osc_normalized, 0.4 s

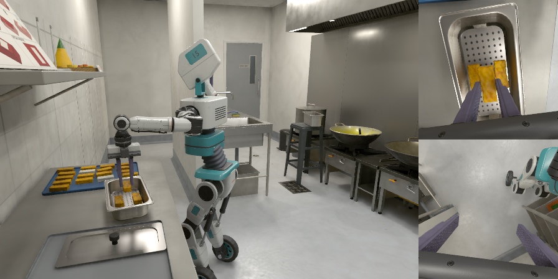R 233 -452 423, 0 0 -100, 0 100 0, 128. L 72 703 102, 0 0 -100, -69 -72 0, 32. Base. Camera -719 1567 555, 41 -88 -23, -91 -42 -1

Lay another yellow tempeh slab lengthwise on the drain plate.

[0.000, 0.000, 0.000, 0.000, 0.000, 0.000, -1.00, -0.001, 0.001, -0.286, 0.000, 0.000, 0.000, 0.53, 0.000, 0.000, 0.000]
